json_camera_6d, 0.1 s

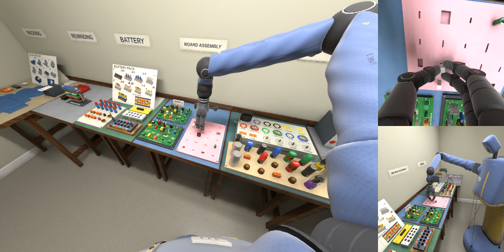R 80 -6 810, 0 74 68, -31 65 -70, 2, tips 0 -12 177, 15 14 178, -15 11 178. Base. Head -7 43. Camera 1423, 0 -73 -69
{"arm": {"position": [0.080, -0.006, 0.810], "rotation": [0.951, 0.208, -0.228, -0.309, 0.645, -0.699], "gripper": 0.002, "thumb": [0.000, -0.012, 0.177], "index": [0.015, 0.014, 0.178], "middle": [-0.015, 0.011, 0.178]}, "base": [0.000, 0.000, 0.000], "head": [-0.125, 0.750]}

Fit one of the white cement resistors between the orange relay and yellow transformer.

{"arm": {"position": [0.053, -0.019, 0.792], "rotation": [0.986, 0.110, -0.121, -0.164, 0.672, -0.723], "gripper": 0.000, "thumb": [0.000, -0.009, 0.176], "index": [0.015, 0.011, 0.177], "middle": [-0.015, 0.010, 0.178]}, "base": [0.000, 0.000, 0.000], "head": [-0.123, 0.750]}
